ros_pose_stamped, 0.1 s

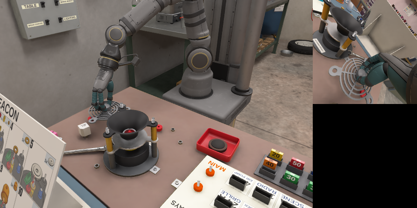R 480 -83 89, 0 0 -100, 98 22 0, 20, tips 13 22 104, 20 54 106, 5 55 105. Base. Camera 852 441 470, -65 -55 -52, -64 77 -2
pose: {position: {x: 0.4801, y: -0.0831, z: 0.0892}, orientation: {x: 0.625, y: 0.780, z: 0.000, w: 0.001}}
gripper: {position: 0.0196}
thumb: {thumb_x: 0.0125, thumb_y: 0.0225, thumb_z: 0.1044}
index: {index_x: 0.0204, index_y: 0.0538, index_z: 0.1056}
middle: {middle_x: 0.0046, middle_y: 0.0554, middle_z: 0.1046}
base: {forward: 0.0000, left: 0.0000, turn_left: 0.000}

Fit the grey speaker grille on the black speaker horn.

pose: {position: {x: 0.4856, y: -0.0644, z: 0.1515}, orientation: {x: 0.634, y: 0.774, z: 0.000, w: 0.002}}
gripper: {position: 0.0046}
thumb: {thumb_x: 0.0150, thumb_y: 0.0396, thumb_z: 0.0994}
index: {index_x: 0.0187, index_y: 0.0438, index_z: 0.1026}
middle: {middle_x: 0.0045, middle_y: 0.0488, middle_z: 0.1020}
base: {forward: 0.0001, left: -0.0001, turn_left: 0.000}
